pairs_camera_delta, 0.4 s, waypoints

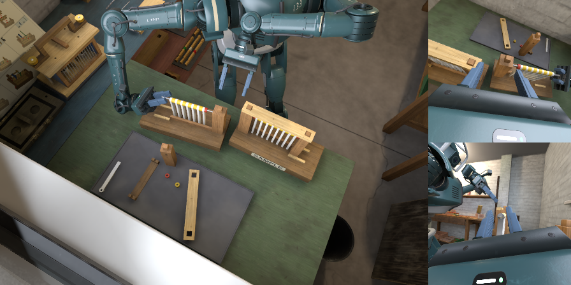R -172 -161 1022, 87 -6 -50, -30 73 -61, 28. L 62 -177 948, -26 91 34, -95 -30 9, 68. Base. Camera 1907, 1 -38 -92

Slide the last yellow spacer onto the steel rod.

R: position x=-45 y=-26 z=-26 rotation rx=+1.8 ry=-4.9 rz=+2.1 | L: position x=+0 y=+0 z=+0 rotation rx=+0.1 ry=+0.0 rz=+0.0 | base forward=+0 left=+0 turn_left=+0.0
